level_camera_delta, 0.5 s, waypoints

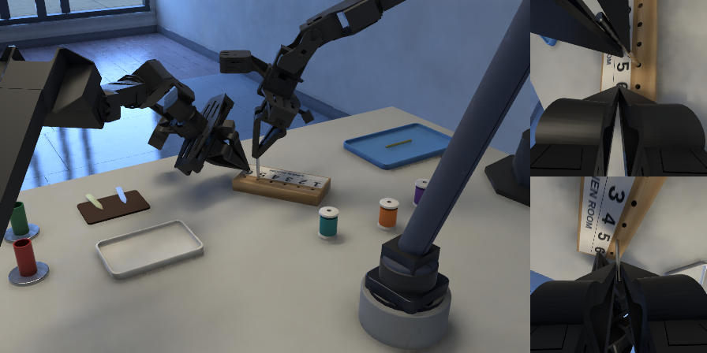R -17 372 854, -42 91 -4, 4 -2 -100, 4. L -41 414 883, 63 75 20, -34 49 -80, 0. Camera 445, 0 44 90, 100 1 0

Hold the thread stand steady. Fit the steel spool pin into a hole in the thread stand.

R499501500500500500496 L500500500500500500500
